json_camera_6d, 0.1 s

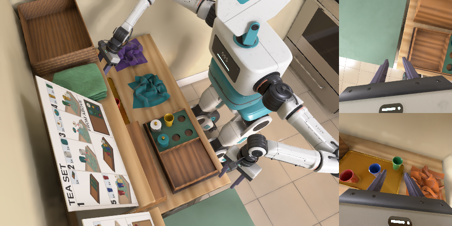R -380 -196 1392, -59 67 46, -53 -74 41, 65. L 233 269 1086, -21 63 75, -69 -64 34, 50. Base. Camera 1230, 3 -49 -87
{"right": {"position": [-0.380, -0.196, 1.392], "rotation": [-0.612, 0.005, -0.791, -0.532, -0.743, 0.407], "gripper": 0.065}, "left": {"position": [0.233, 0.269, 1.086], "rotation": [-0.693, 0.444, -0.568, -0.689, -0.640, 0.340], "gripper": 0.050}, "base": [0.000, 0.000, 0.000]}

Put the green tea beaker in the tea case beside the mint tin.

{"right": {"position": [-0.408, -0.181, 1.392], "rotation": [-0.611, 0.004, -0.792, -0.530, -0.746, 0.405], "gripper": 0.065}, "left": {"position": [0.233, 0.269, 1.086], "rotation": [-0.693, 0.444, -0.568, -0.689, -0.640, 0.339], "gripper": 0.050}, "base": [0.000, 0.000, 0.000]}
